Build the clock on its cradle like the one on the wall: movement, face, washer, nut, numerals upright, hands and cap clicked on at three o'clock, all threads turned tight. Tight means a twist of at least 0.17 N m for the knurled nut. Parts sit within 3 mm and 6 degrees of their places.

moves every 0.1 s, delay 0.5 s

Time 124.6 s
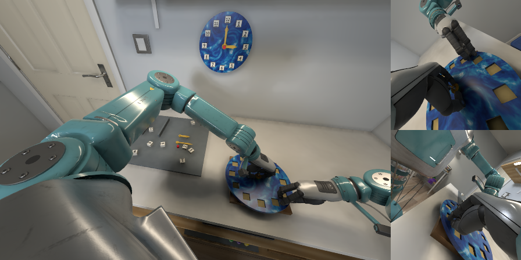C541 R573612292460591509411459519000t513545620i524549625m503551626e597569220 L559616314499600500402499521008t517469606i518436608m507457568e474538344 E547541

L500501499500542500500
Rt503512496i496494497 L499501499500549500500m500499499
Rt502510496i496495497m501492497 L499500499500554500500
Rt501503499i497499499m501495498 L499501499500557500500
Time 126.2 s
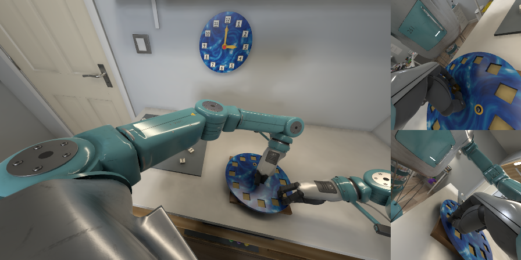C541 R573612292460591509411459519000t512546620i523546624m503551626e597569220 L559616313500600499553501585008t517470607i518438608m507456563e509553324 E547541

Rt499496501 L499500501500498500500t500497499i501504498
L499500501500496500500t500499500i500501500
L499500501501492500500t500501500i500499500
Rt500500501i500499500 L499500501501486500500t500502500i500498500
Rt502508498i498493497m501496498 L500501501501476499500t500503500e479499518
Rt503516494i497488494m501493496 L500501502501460499500t500503500i500497500
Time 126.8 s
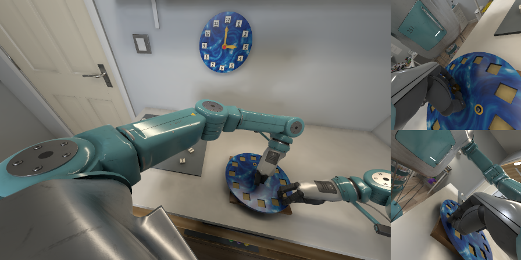C541 R573612292460591509411459519000t512544620i524548625m503551626e597569220 L559616313500600499553501585008t517470607i518438608m507456563e509553324 E547541

Rt503516494i497489495 L500500502500447500500t500504500e452499532
Rt503514495 L500500502499442500500t500501500i499497500
Ri497495498 L500499502499443499500
Rt503512495i496495497m501492496 L500499501499449499500e458488518
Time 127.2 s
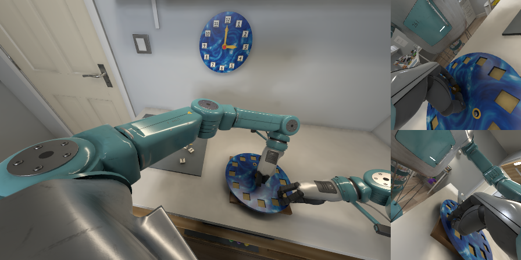C541 R573612292460591509411459519000t512544620i524549625m503551626e597569220 L559616314500600500534500594011t517472607i518436608m507456563e504554328 E547541

L500500501500454499500t500500499m500500501e471477513
L500500501500460499500m500501505
Rt503507497i498495498m502494497 L500500500499466499500m500501507
Rt502500500i499500500m502496499 L500500500499470500500m500500506e496477502
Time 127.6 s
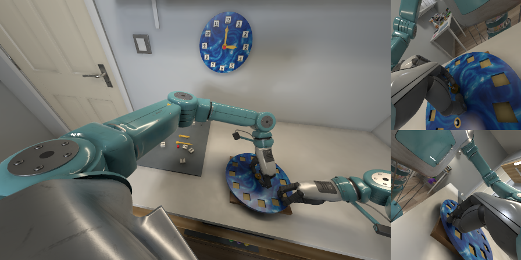C541 R573613292460591509411459519000t514549620i524544623m503551625e597569220 L559616314499600501456499590016t517475607i517433608m507456563e483553340 E547541

Rt501493502i500504502m502498500 L499500500499471500500m500500505
Ri500503502m501498500 L499500499499470500500m500500504
Ri501503501 L499500500500467500500
Rt500495502 L500500501500464500500i500500499
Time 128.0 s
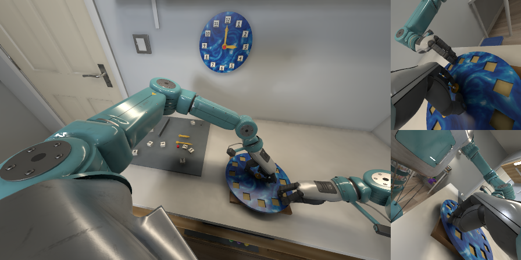C541 R573612292460591508411459519000t513550620i522545624m503551625e597569220 L559616315500600501410500544015t517475606i517432608m507457568e474544344 E547541

Rt500495501i502503501m500499500 L501500502500460500500m500500501e508517497
L501500501500452500500
Rt500495501i502505502 L501499500501445500500e532517489
Rt499495501 L500500500501442500500
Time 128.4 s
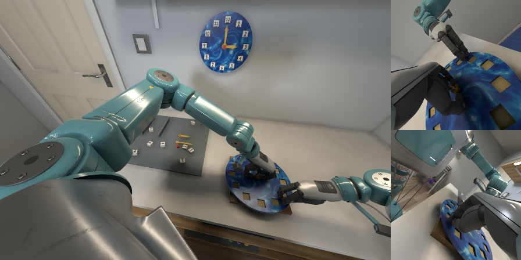C541 R573612292460591509411459519000t513547620i522547624m504551626e597569220 L559616314499600500400499507015t517475606i517432608m507457573e473541345 E547541

L500500500501447500500e541514481
L500500499501459500500
L500500499500473500500
Rt500503499i499496499m500497499 L500501500500487500500
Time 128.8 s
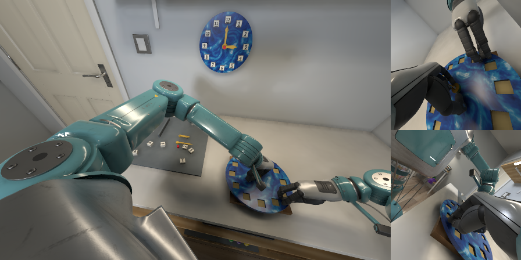C541 R573612292460591509411459519000t513546620i523547625m504551626e597569220 L559616315500600500425499433015t517475606i517432607m507457574e481549342 E547541

Rt502511496i498490496m500494497 L500501500m500500501
Rt503516494i497487494m501493496
L500500500500500501500
Ri496493497
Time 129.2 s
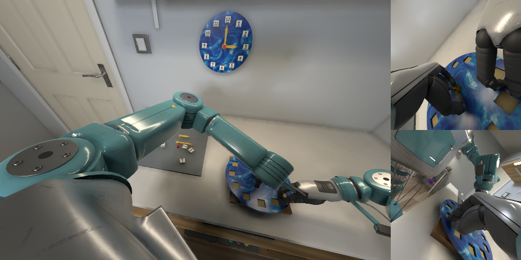C541 R573612292460591509411459519000t513544620i524551626m504551626e597569220 L559616314501600500470500405015t517475606i517432607m507457574e493554335 E547541

Rt503512495
Rm501492496 L500501500500501500500t500496500i500504500
Ri496494496 L500501500500504500500t500495500
Rt502510496i496495497m501492497 L500500500500508500500i500504500
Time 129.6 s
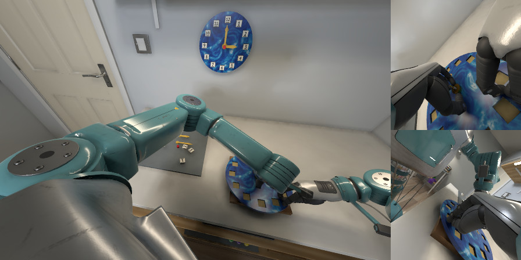C541 R573612292460591509411459519000t514549620i524543623m504551625e597569220 L558616314500600500471500404015t517475606i517432607m507457574e494555335 E547541

Rt501503499i497499499m500495498 L501500500500513500500i500505500
Rt500495502i499504502m500498500 L501501501500523500500t500503500i500500501e483490510
Rt500494502i500504502 L501501501499540500500t500500499i500502499m500500499
L500501501499552500500t500497498i501503497m500500497e460484519
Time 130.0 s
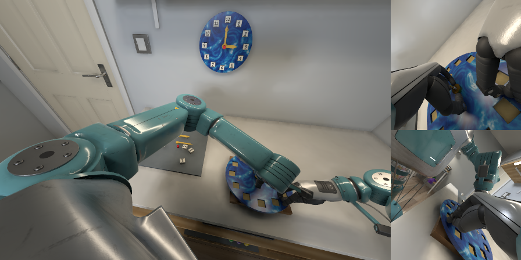C541 R573612292460591509411459519000t514549620i524544623m504551625e597569220 L558616314500600500469500405011t517472606i517435607m507457574e494554335 E547541

Rt500495501 L500501501499557500500t500494498i501506497
Rt500495501i501502501 L501500500500555500500m500500497e470482511
Rm500499500 L500500499500546499500t501495499i501506498m500500497
Rt500495501i501503501 L500500499499539499500i501507498m500500497e495475502
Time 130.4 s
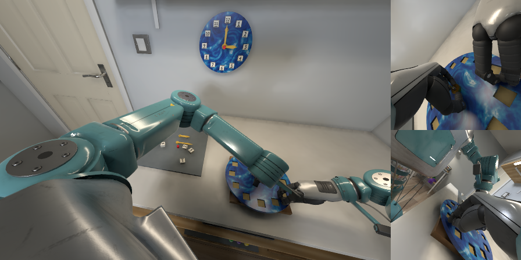C541 R573613292460591509411459519000t513548621i523547625m503552626e597569221 L559616315500600500437500423011t517473606i518436608m507457574e487551339 E547541

Ri501503501 L500500499498535500500m500500497
L500500500499531500500m500500497
Rt499495501i502504501 L500500500500527500500t500496498m500500497
L500500500500526500500m500500497e499515501
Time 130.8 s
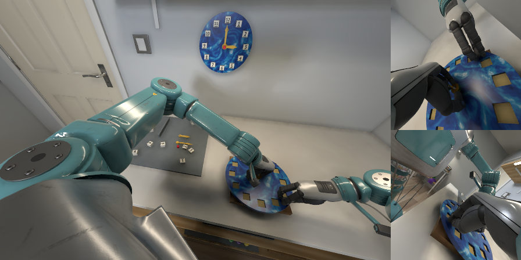C541 R573613292460591509411459519000t512547620i523547625m503551626e597569220 L559616315500600501401500489008t517470606i518437607m507457571e474544344 E547541

L500501499500526501500m500500497e495533502
L500501499499531501500e500541498
L500500499500540500500e512539493
L499500499500548500500m500499499
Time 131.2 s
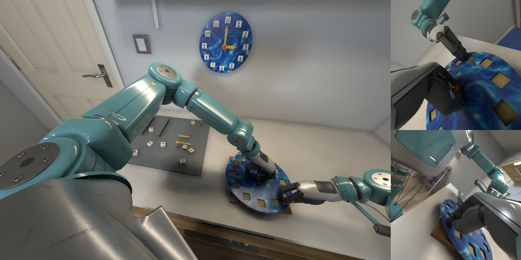C541 R573613292460591509411459519000t512546620i523547625m503551626e597569221 L559616315500600501406500535007t518469606i518437608m507457567e476535344 E547541

L499501499500553500500
L499501499500557500500
Rt499496501 L499500499500558500500e554499471
L499500500500556500500
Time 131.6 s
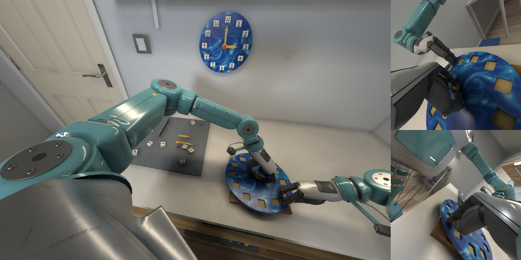C541 R573613292460591509411459519000t512545620i523546624m503551626e597569220 L560616314500600500433500574007t518469606i518437608m507457564e477550343 E547541

L498500500501544500500e539493473
Ri502506502 L498500500501530501500
L499500501501516501500
L499500501
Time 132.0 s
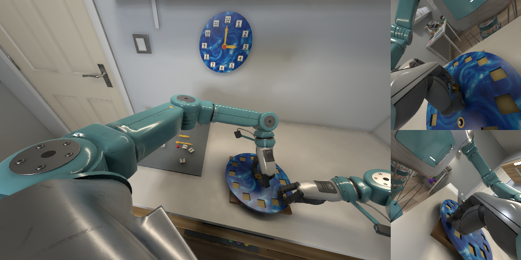C541 R573612292460591509411459519000t512545620i523546624m503551626e597569220 L560616314501600499518501598008t518469606i518437608m507456563e497555333 E547541

Rt501502500i500499500m500498499
Rt502511497i499493497m501495497
Rt503517494i497489495m501492496
hold
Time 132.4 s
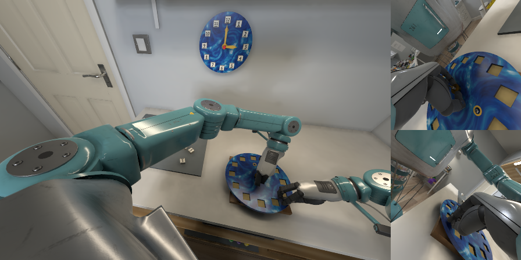C541 R573613292460591509411459519000t512543620i524549625m503551626e597569220 L559616313500600498553502585008t518469606i518438608m507456563e509553324 E547541

Rt503513495
hold
Rt503512495i497495497 L499500501501499500500t500497499i501505498
Ri496495497 L499499501501497500500t500499500i500501500
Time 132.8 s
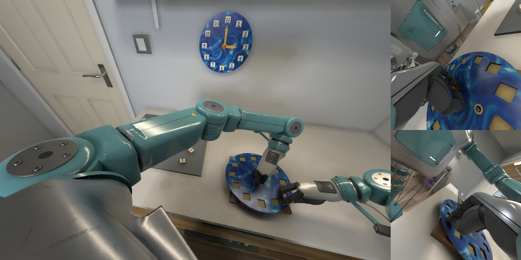C541 R573613292460591509411459519000t513547620i525545624m504552625e597569220 L559616313500600499553501585008t518470606i518438608m507456563e509553323 E547541

Rt503512495 L499499501501493500500t500501500i500499500
Rt502504499i497499500m501494498 L499499502501487500500t500501500i500499500
Rt501497502i499502501m501497499 L499500502501479500500t500502499i500498499
Rt501494502i500503501m501498499 L499501502502463500500t500503500i500498500e466499527
Ri501503501m500498499 L500501502501449499500t500504500i499496499
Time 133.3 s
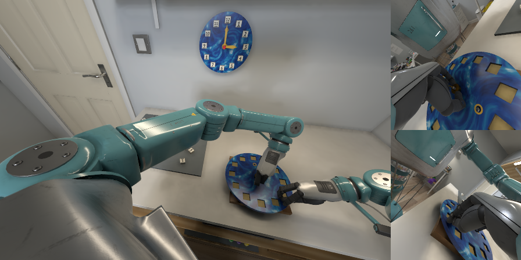C541 R573613292460591508411459519000t514549620i524544623m503552625e597569220 L559616313500600499552501586008t518470607i518437608m507456563e509553324 E547541

Rt501495501 L500500502500443499500t500504500e446496532
Rt501495501m500498500 L500499502500443500500t500501499i500497499m500500501
Rt500495501 L500499501500447500500i500499500m500501505
Rt500495501i501503501 L499500501500453499500m500500506e467481514
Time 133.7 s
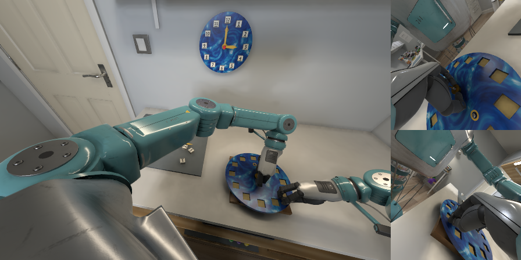C541 R573612292460591509411459519000t512548621i522547624m504552626e597569220 L559616314499600500521500598012t517472607i518435608m507456563e501553331 E547541

L499500501500459499500t500499500m500500506
Rt500495501m500499500 L500500501499466499500m500500506e488476505
Ri501503501 L500500500499470499500
L499500500499472500500m500500504e500478500
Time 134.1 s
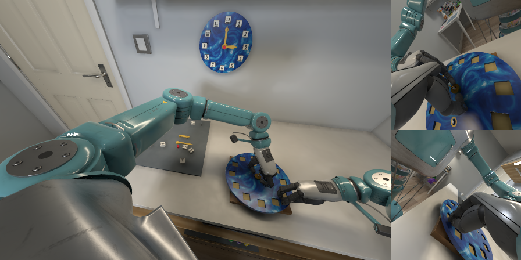C541 R573613292460591509411459519000t512547620i523547624m503552626e597569220 L559616314499600501444499583016t517475606i517431607m507456565e481551342 E547541

L499500499499472500500
Rt501503500i499496499m500497499 L500500499500469500500
Rt502511496i498491496m501495497 L500500501500466500500
Rt503516494i497487494m501493496 L501500502500465499500
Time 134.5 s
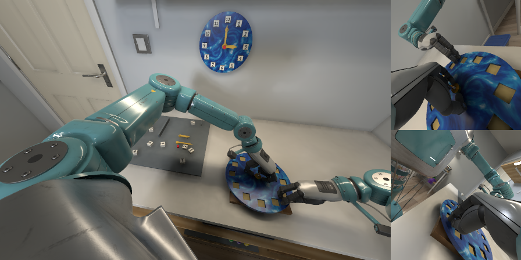C541 R573612292460591509411459519000t513544620i524550625m503551626e597569220 L559616315500600501409500542015t517474606i517432608m507456572e475540344 E547541

Rt503515494m501493496 L501500501500458500500e512518496
Ri496492496 L500500500500448500500
L500499500501443500500e537516486
Rt503511496 L500500500501442500500
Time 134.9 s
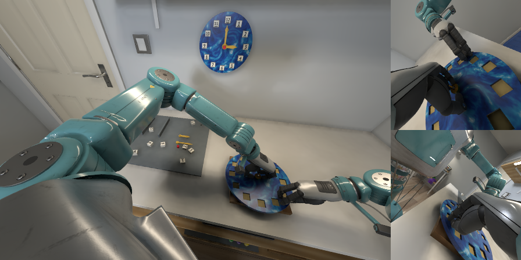C541 R573612292460591509411459519000t513545620i524549625m503551625e597569220 L559616314499600500400499499015t517474606i517432608m507456574e474541345 E547541

Rt503511496 L500500499501452500500e538513481
Rt503510496 L500501499500465500500
Rt502502499i498499499m501495498 L500500500500481501500
Rt501494502i499503502m501498500 L500500500500493501500
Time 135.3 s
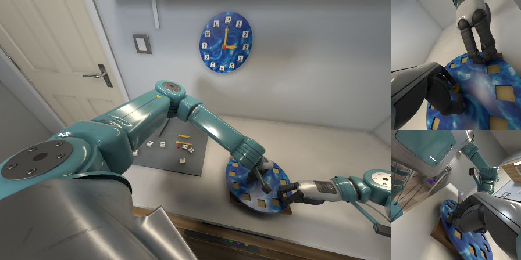C541 R573613292460591508411459519000t513550620i523544623m503551625e597569220 L559616315500600499433500426015t517474606i517432608m507456574e483549341 E547541

Rt500493502i500504502
L500501500
Ri501502501
Rt500495501m500499500
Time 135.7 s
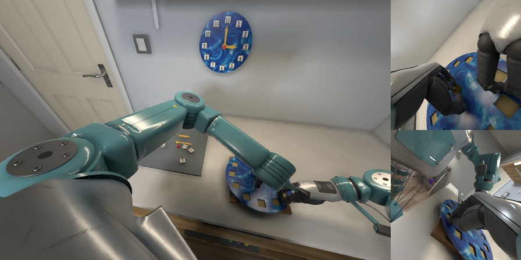C541 R573613292460591508411459519000t513550620i523546624m503551625e597569220 L558616315500600500471500404015t517474606i517432608m507456574e494553335 E547541

Rt500495501 L500500500500501500500t500496500i500504500
Ri501502501 L500500500500504500500t500495500i500505500
Rt499495501 L500500500500508500500
Rt499495501i501503501 L500501500500513500500t500501500i501505500
Rt499495501i501503501 L501501501500523500500i500501499e484491510
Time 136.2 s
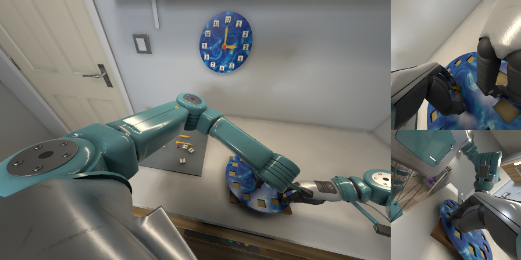C541 R573613292460591509411459519000t513547621i523548625m503551626e597569220 L558616314500600500471500404015t517474606i517432608m507456574e495554335 E547541

Rt499495501 L501501501500540500500t500499499i501503499m500500498
L501501501500552500500t500495498i501505497m500500497e461484519
L500501500499557500500
Rt500500501i500499500m500499500 L500500500499555500500t500494498i501507498m500500497e468482511
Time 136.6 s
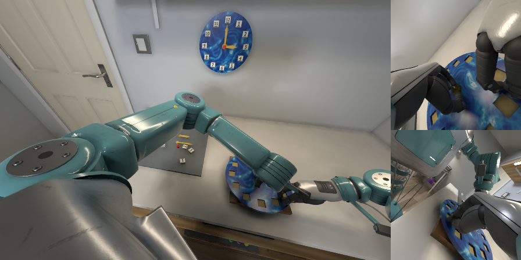C541 R573613292460591509411459519000t512546620i523547625m503551625e597569220 L558616314500600500456500410010t518471606i518436608m507456574e492553336 E547541

Rt502508498i499494498m501496498 L500500499499547500500m500500497
Rt503516495i498488495m501493497 L500500499499539500500m500500497e495474502
Rt503516494i497488494m501492496 L500501499499535500500i501507497m500500497
Ri496491495 L500500500499530500500m500500497
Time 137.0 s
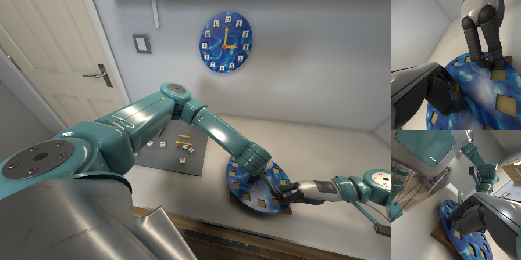C541 R573612292460591509411459519000t512544620i524550626m503551625e597569220 L559616315499600500411499455009t518470606i518437607m507456572e479546343 E547541

Rt503512495i496495497 L500500500500526500500m500500497
L500500500500525500500e498515501
L500501500499525500500m500500497e494532502
Rt503511495i497493496 L500501500499528500500e497539500
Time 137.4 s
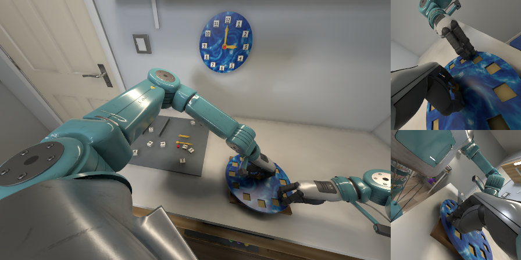C541 R573612292460591509411459519000t513549620i524544623m503551625e597569220 L559616314499600500401499516008t517469606i518437608m507456568e475537344 E547541

Rt502506498i498496498m502494497 L500500499500537500500e508543494
Rt501498501i499501501m501497499 L500500499500546500500m500499498
Rt500493502i499504502m501498499 L499501500500552500500
Ri500503501m500498499 L499501499500557500500
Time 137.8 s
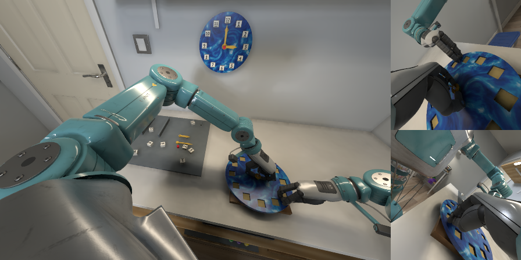C541 R573613292460591508411459519000t513550620i523545623m503551625e597569220 L560616315500600500417500555008t517469606i518437608m507456565e476541344 E547541

Rt500494501 L499500499500559500500
Ri501503501m500498500 L499500499500557500500e552494468
Rt500495501 L498500500501546500500
Rt500495501i502504501m500499500 L498500500501533500500
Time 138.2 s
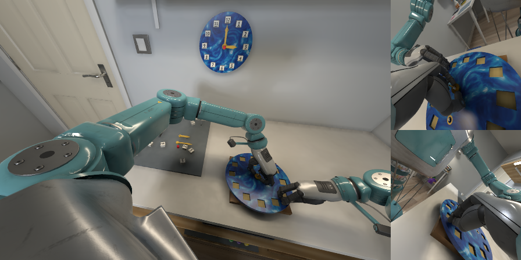C541 R573613292460591509411459519000t513549621i522547625m503552626e597569221 L560616314500600500471500596008t517469606i518437608m507455562e484554340 E547541

L498500501501518500500
Rt499495501 L499500501502507501500
Rt499495501i502505502
L499500501501500500500
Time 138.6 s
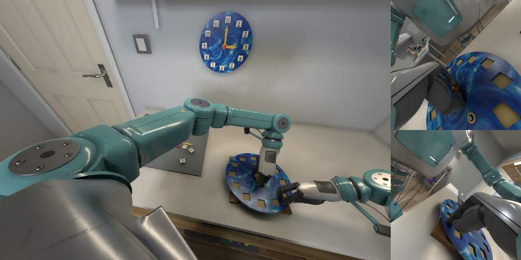C541 R573613292460591509411459519000t512547620i522546624m503551626e597569221 L559616314501600499543501590008t517470606i518437608m507455562e505554327 E547541

hold
hold
L499499501501497500500t501497499i501504498
Rt500505499i499495498m500496499 L499499502501493500500t500499500i500501500
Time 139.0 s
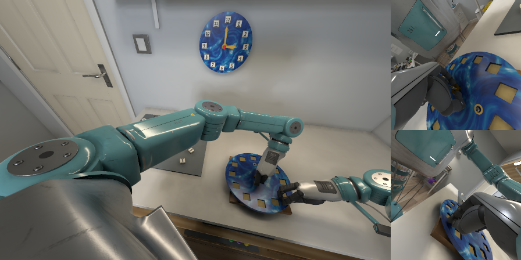C541 R573613292460591509411459519000t512546620i523546624m503551625e597569220 L559616313500600499553501585008t517470606i518438608m507455562e509554324 E547541

Rt502513495i497489495m501494497 L499499502501488500500t500501500i500499500
Rt503516494i497488494m501492496 L499500502501481500500t500502500i500498500e484498515
Rt503514495i497491496 L499501502501465500500t500503500i500498500
Ri497495498 L500501502501449500500t500503499i500497499e454499532
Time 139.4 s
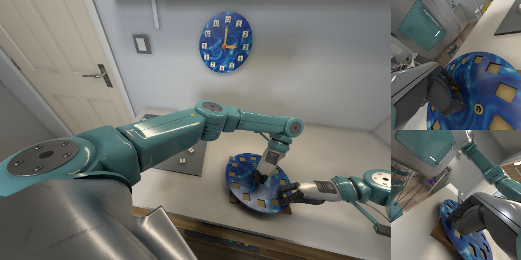C541 R573613292460591509411459519000t512544620i525550626m503551625e597569220 L559616313500600499552501585009t517470606i518437608m507455562e508554324 E547541

Rt503512496i497495498 L500500503500442500500t500504500
L499499503500442500500t500502500
Ri496494497 L499500502500447499500e454491521
Rt502508497i496496498m502494497 L500500501500453499500t500499500e466481515
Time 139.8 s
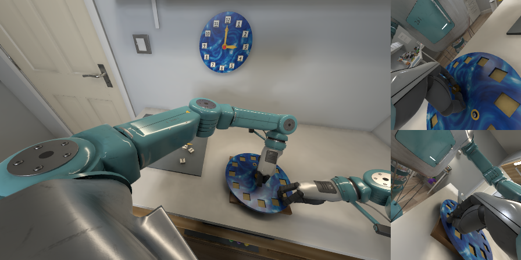C541 R573613292460591509411459519000t513549619i524543623m503551625e597569220 L559616314500600500524500597012t517472607i518435608m507455562e501554330 E547541

Rt501500500i497500500m502496499 L500500501500458499500
Rt500493502i499504501m501499500 L499499501499464499500e485477506
Ri500503501 L499499500499469499500
Ri501502501 L499500500499471500500e498480501
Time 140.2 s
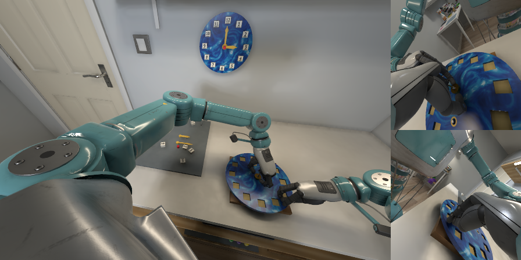C541 R573613292460591508411459519000t514551620i524544624m503551625e597569220 L559616315499600501438499579016t517475607i518433607m507455562e481552342 E547541

Rt500494501 L499501500499470500500
Rt499494501i501502501 L500500499500468500500
Rt499494501i501503501 L500500500500465500500
Rt499494501m500499500 L501500502500462500500
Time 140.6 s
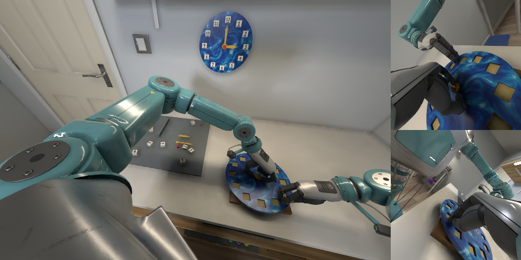C541 R573612292460591509411459519000t513549620i522547624m503551625e597569220 L559616315500600500407500538015t517474607i518433607m507455562e474542344 E547541

Ri502503501 L500500502500455500500i499500501e515518495
Rt498494501i502504501 L500500500500447500500m500500501
L501499500501442499500i500499500m500501505e539517485
L500499499501443500500m500501506
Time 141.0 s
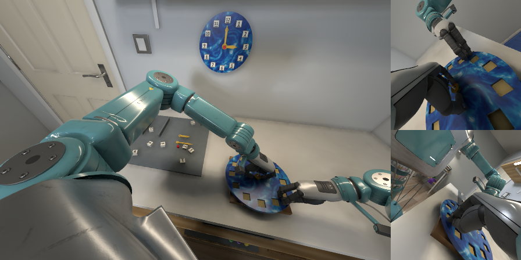C541 R573613292460591509411459519000t513548620i523547625m503551625e597569220 L559616314499600500400499497015t517474607i518433607m507455562e473543345 E547541

L500500499501455500500m500500506
Rt498495501i502506502 L500501499500469501500m499500506e525508485
Rt498495501i503506502 L500501500500483501500m499500506
Rt498495501
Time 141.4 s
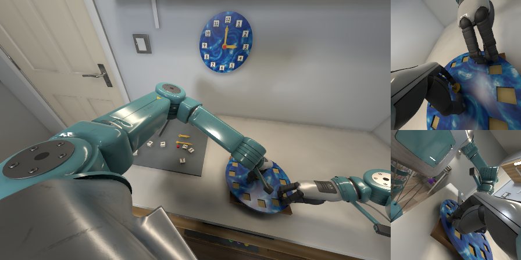C541 R573612292460591509411459519000t513546619i523546624m503551625e597569220 L559616315500600499436500423015t517474607i517432608m507456565e483551341 E547541

hold
Ri500502501
Rt500506499i498497499m500497499 L500500500500501500500t500497500i500502501
Rt502514496i497491496m501494497 L500500500500503500500t500495500i500505501
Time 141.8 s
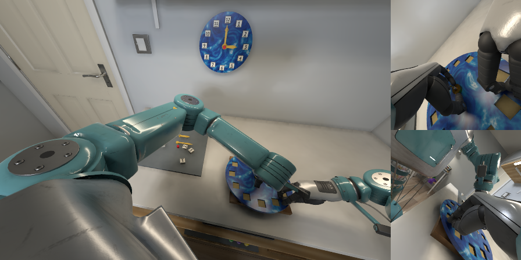C541 R573613292460591509411459519000t512545619i524547625m503551625e597569221 L558616315500600500470500404015t517474607i517432607m506456572e494555335 E547541

Rt503517495i497488495m501493497 L500500500500506500500i500505500
L500500500500512500500t500501500i500506500
Rt503513495i497495497m501492496 L501501501500519500500i501506499
L501501502500534500500t500501499i500502499e474489515
